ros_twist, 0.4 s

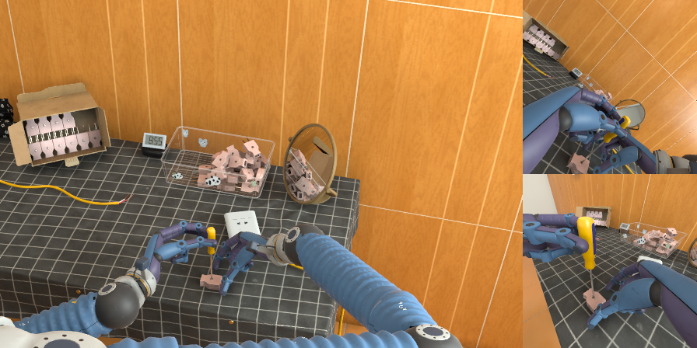R 676 -294 627, -31 56 -77, 88 47 -1, 37, tips 15 4 144, 15 78 142, 6 35 80, -9 31 70. L 662 -266 743, 56 -83 -1, -83 -56 -3, 13, tips 18 -27 145, 24 -55 142, 7 -54 142, -9 -29 61. Camera -521 -616 1936, 76 15 -64, 22 -97 3

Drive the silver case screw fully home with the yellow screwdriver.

right_twist: {linear: {x: 0.000, y: 0.001, z: 0.000}, angular: {x: 0.00, y: 0.00, z: 0.00}}
right_gripper: {position: 0.037}
right_thumb: {thumb_x: 0.000, thumb_y: 0.000, thumb_z: 0.000}
right_index: {index_x: 0.000, index_y: 0.000, index_z: 0.000}
right_middle: {middle_x: 0.000, middle_y: 0.000, middle_z: 0.000}
right_ring: {ring_x: 0.000, ring_y: 0.000, ring_z: 0.000}
left_twist: {linear: {x: 0.002, y: 0.001, z: 0.000}, angular: {x: 0.01, y: -0.01, z: -0.49}}
left_gripper: {position: 0.000}
left_thumb: {thumb_x: 0.000, thumb_y: 0.000, thumb_z: 0.000}
left_index: {index_x: 0.000, index_y: 0.000, index_z: 0.000}
left_middle: {middle_x: 0.000, middle_y: 0.000, middle_z: 0.000}
left_ring: {ring_x: 0.000, ring_y: 0.000, ring_z: 0.000}
